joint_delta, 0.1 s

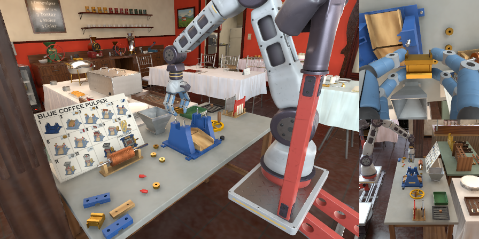R joints -8 16 111 0 53 -76, 773 72 218, -1 1 -100, 11 99 0, 34, tips 18 -25 146, 18 25 146, -18 25 146, -18 -25 146. Torso joints 369. Base. Camera 107 699 550, 67 -64 -38, -70 -71 -3

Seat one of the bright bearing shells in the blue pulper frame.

R524536516499443416485t500510497i500485496m500486496r500515496 B500500500
